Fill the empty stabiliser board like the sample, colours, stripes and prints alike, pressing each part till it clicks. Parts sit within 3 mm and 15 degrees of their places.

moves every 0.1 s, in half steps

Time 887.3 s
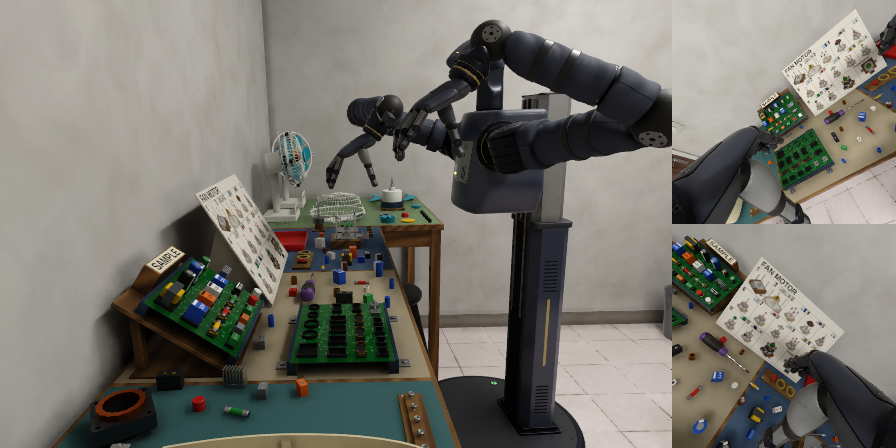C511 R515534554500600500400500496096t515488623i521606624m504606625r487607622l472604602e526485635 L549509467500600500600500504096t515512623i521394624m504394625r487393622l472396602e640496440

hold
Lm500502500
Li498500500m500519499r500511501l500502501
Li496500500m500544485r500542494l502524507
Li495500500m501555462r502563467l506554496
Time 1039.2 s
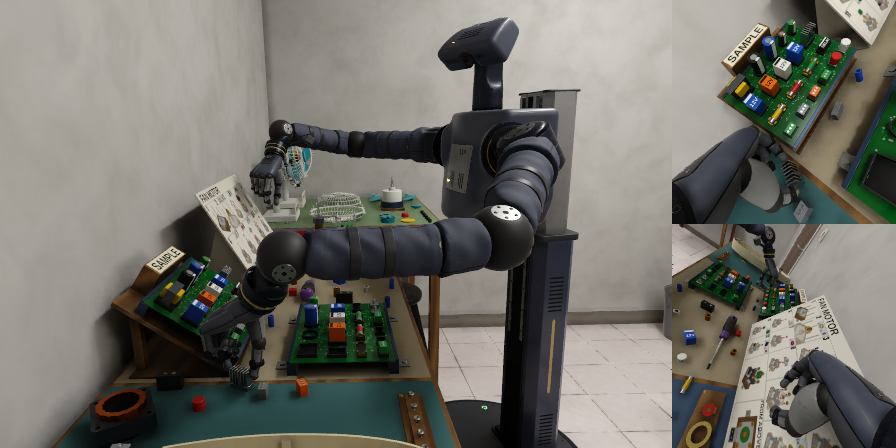C511 R458547566500600500464500407016t515525624i515568625m506544574r490540566l479539560e521512642 L464586409499600500589500454020t515477625i515428626m506456574r490460566l479461560e562537407

L502506501t500494500i500505500
Lt500497499i500503499
Lt501493498i501508498m500500498r500499498l500500498
Lt501488497i501513497m500500497r500500497
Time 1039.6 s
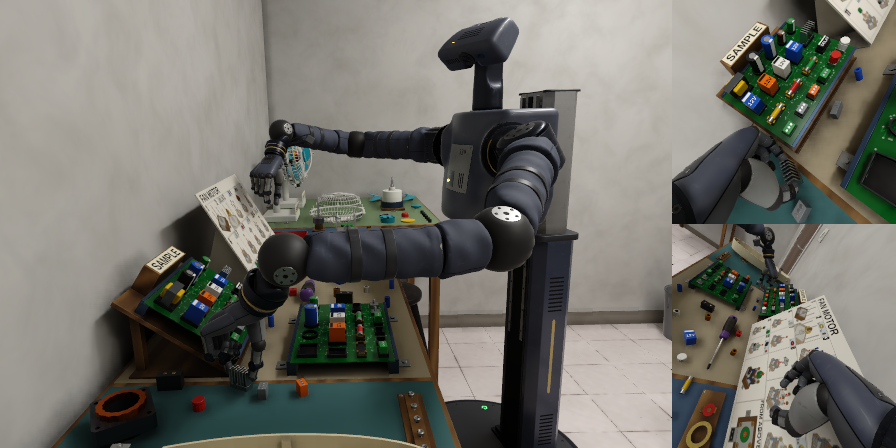C511 R458547566500600500464500407016t515525624i515568625m506544574r490540566l479539560e521512642 L464587409499600500589500454017t515475625i515429625m506456574r490460566l479461559e563537407

L500498500t501488497m500500497r500500497l501500497
L499482502500506500500i501511498m500500497r500500497
L503462505502512501500t501490498i501510498m500500497r500500497l501499497
L509442513504520499500m500500497r500500497
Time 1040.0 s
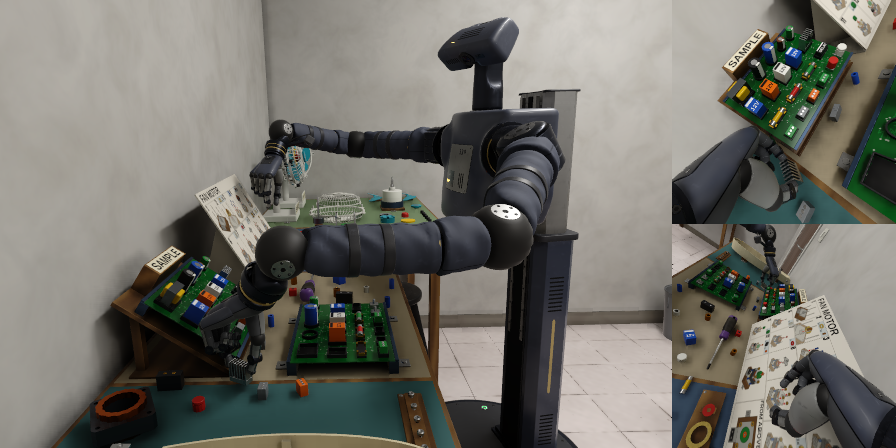C511 R457547566500600500464500407016t515525624i515568625m506544574r490540566l479539560e521512642 L464583410499600501586501450016t515474624i515430625m506456570r490460562l479461556e562536407

L516428523504528499500t501491498i501509498m500500497r500500497l500500498
L526428541504532499500m500500497r500500497l500500498
L536436556505534497500m500500497l500500498e507478490
L543454568505534497500t500492498m500500497r500499498l500499498e512484489
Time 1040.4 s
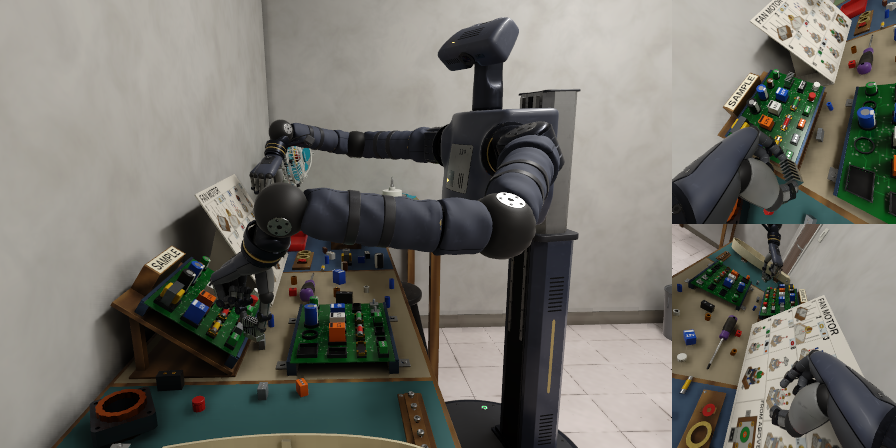C511 R457547566500600500464500407016t515525624i515568625m506544574r490540566l479539560e521512642 L469570417500600504575502434016t515474624i515430625m506456567r490460559l479460553e562531405

L547468576507534498500m500500497r500499498
L552482579507536496500m500499498l500499499
L552490581505536495500r500499499l500499499
L551496583505534495500
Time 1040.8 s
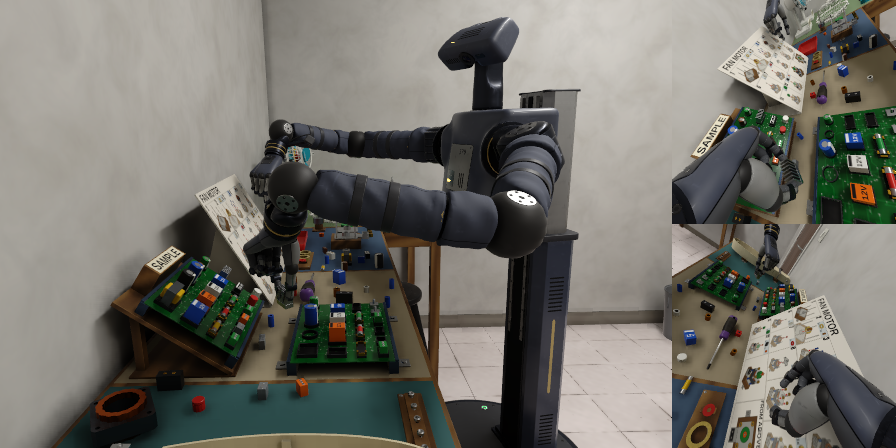C511 R458547566500600500464500407016t515525624i515568625m506544574r490540566l479539560e521512642 L481563436504600507551504414017t515475624i515430625m506455563r490459557l478459552e565531404

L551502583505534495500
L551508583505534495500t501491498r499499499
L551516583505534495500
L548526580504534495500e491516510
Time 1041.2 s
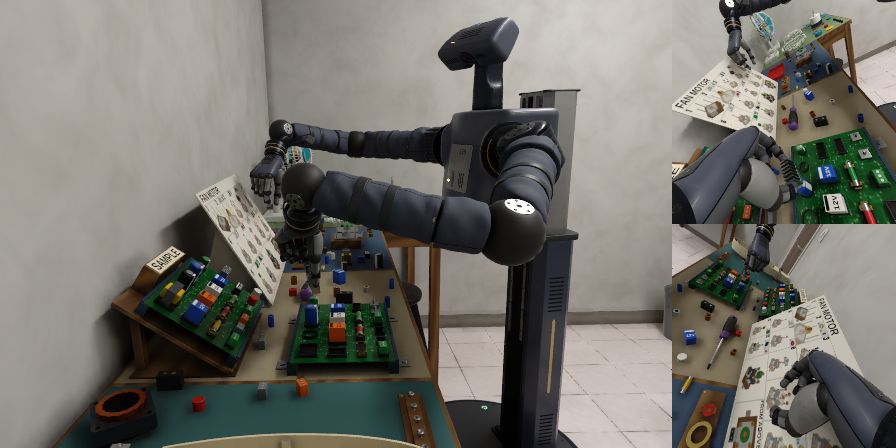C511 R458547566500600500464500407016t515525624i515568625m506544574r490540566l479539560e521512642 L493565455509599508527506404017t515475624i515430625m506455563r490458556l478458551e565535405

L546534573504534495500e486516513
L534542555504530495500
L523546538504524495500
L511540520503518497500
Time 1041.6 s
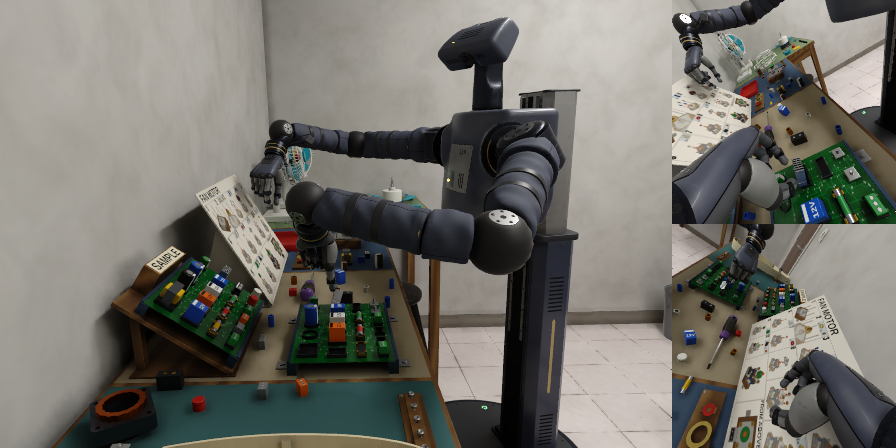C511 R458547566500600500464500407016t515525624i515568625m506544574r490540566l479539560e521512642 L500574467515599508505507400008t516468623i516437624m506455563r490458556l478458551e562539408

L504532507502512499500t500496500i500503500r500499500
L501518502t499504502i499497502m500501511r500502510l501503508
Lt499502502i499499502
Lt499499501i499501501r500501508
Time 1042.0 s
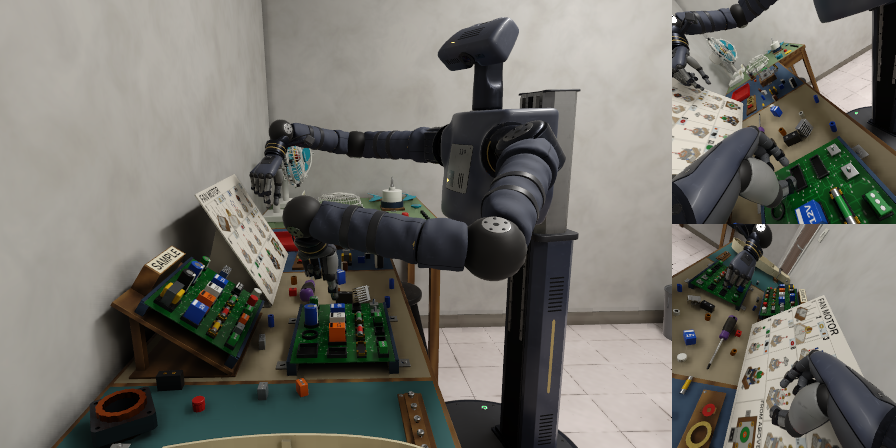C511 R457547566500600500464500407016t515525624i515568625m506544574r490540566l479539560e521512642 L501578469516598508500508400007t515468624i515436625m506457571r490460564l479461557e561541410

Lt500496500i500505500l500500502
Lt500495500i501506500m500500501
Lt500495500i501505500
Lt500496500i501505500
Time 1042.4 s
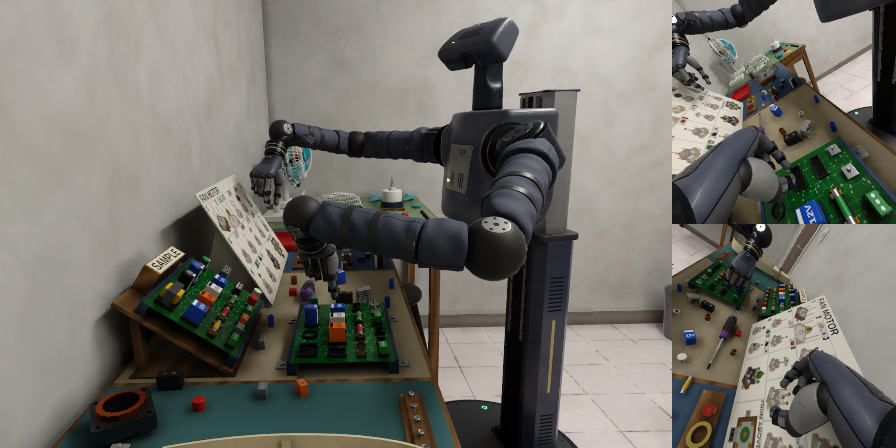C511 R457547566500600500464500407016t515525624i515568625m506544574r490540566l479539560e521512642 L501578469516598508500508400000t515464624i516441626m506456574r490460566l479461559e561541410

Lt500496500i500505500
L503500505499498498500t500496500i500505500
L508500517499488489500t500496500i500505500
L513500529499478481500t500500499i500502499
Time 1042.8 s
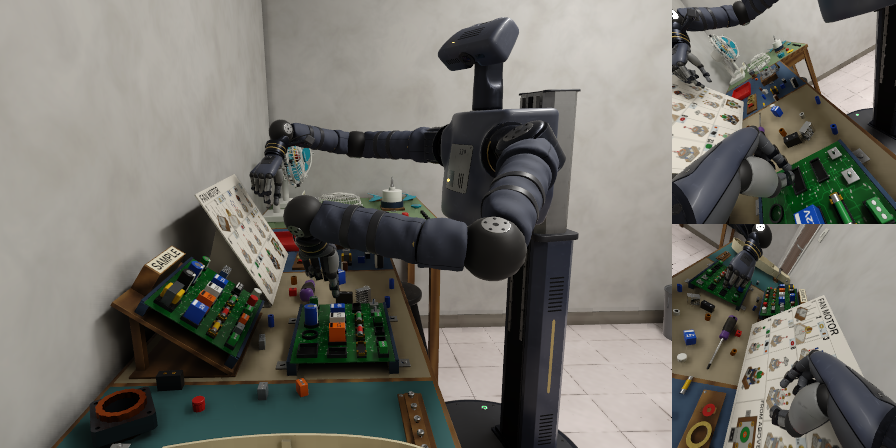C511 R457547566500600500464500407016t515525624i515568625m506544574r490540566l479539560e521512642 L502578470519598508504508400000t515459625i516446626m506456574r490460566l479461559e561541410

L515502534498474477500t500505500i500497500
L516502532500474477500t500510500i499489500
L514500531502474478500t500511500i498483501
L514500531502476478500i499488499
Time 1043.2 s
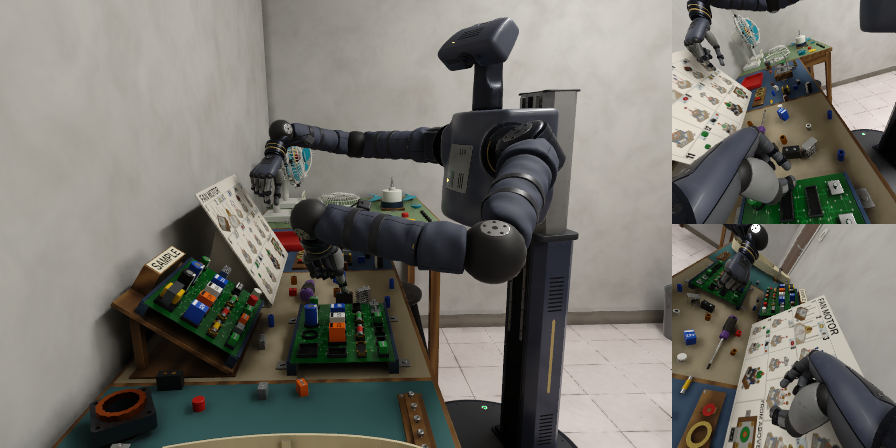C511 R457547566500600500464500407016t515525624i515568625m506544574r490540566l479539560e521512642 L506578478534593514525505403005t515468625i516440626m506456574r490460566l479461559e561543410

L516502532502476478500
L516506530504474478500
L517510528506474479500
L516514525506476479500
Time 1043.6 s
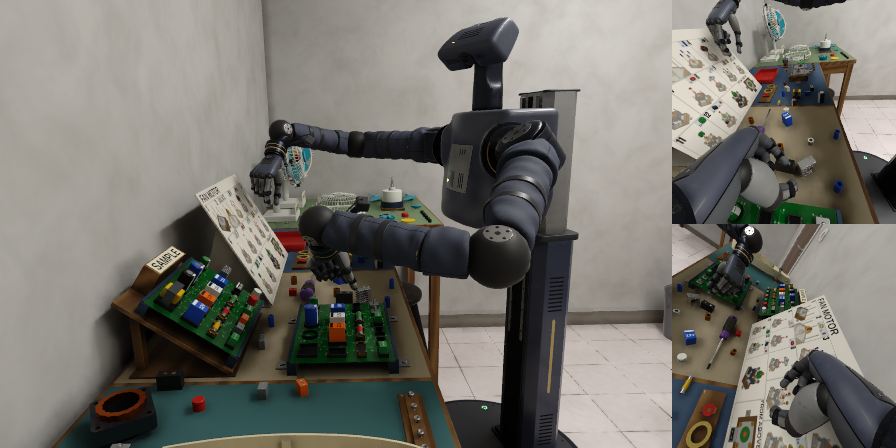C511 R457547566500600500464500407016t515525624i515568625m506544574r490540566l479539560e521512642 L510579485545586524544502410013t515473625i515434625m506456574r490460566l479461559e563545410

L511522520507476481500
L506524514507480483500
L502514507503488490500
L502504501501496498500
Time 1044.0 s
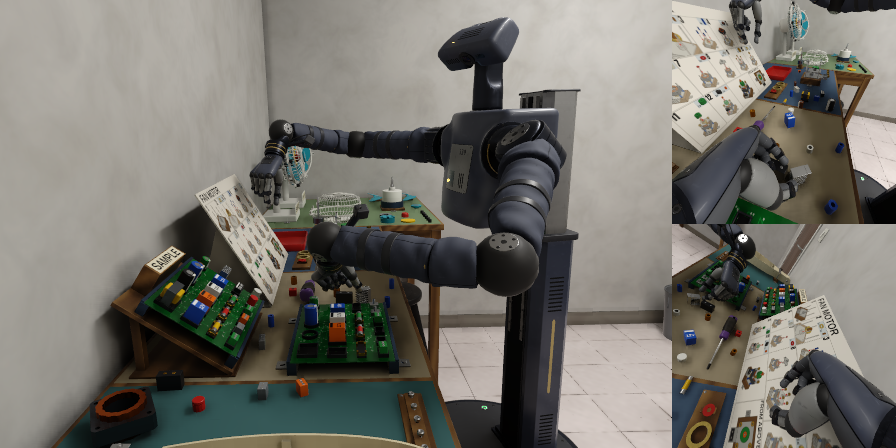C511 R457547566500600500464500407016t515525624i515568625m506544574r490540566l479539560e521512642 L511583489551579534556500417013t515473625i515434625m506456574r490460566l479461559e566548410

hold
hold
L515514513t500499500i500501500
L529528521t500495500i500504500
